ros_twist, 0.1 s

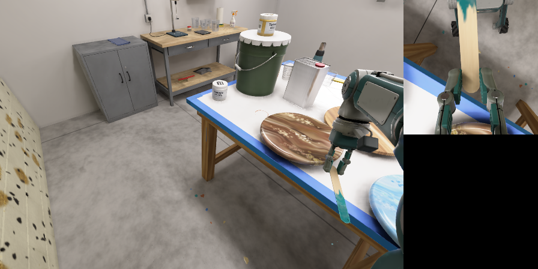R 399 -66 245, -37 0 -93, 1 100 0, 17. Base. Camera 23 174 612, 73 21 -65, 28 -96 0

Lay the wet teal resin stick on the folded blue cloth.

twist: {linear: {x: -0.001, y: 0.008, z: 0.001}, angular: {x: 0.00, y: 0.00, z: 0.00}}
gripper: {position: 0.009}
cmd_vel: {linear: {x: 0.185, y: 0.219}, angular: {z: 0.31}}
